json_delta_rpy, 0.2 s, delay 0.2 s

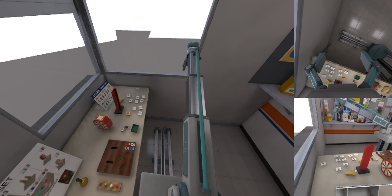R 896 -104 1149, 8 -10 -99, -90 -43 -2, 96. Camera 38 178 1597, 73 8 -68, 11 -99 0

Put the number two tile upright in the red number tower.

{"arm": {"position": {"x": -3.3, "y": 39.5, "z": -21.5}, "rotation": {"roll": -1.9, "pitch": -2.5, "yaw": 5.7}, "grip": 0.92}}
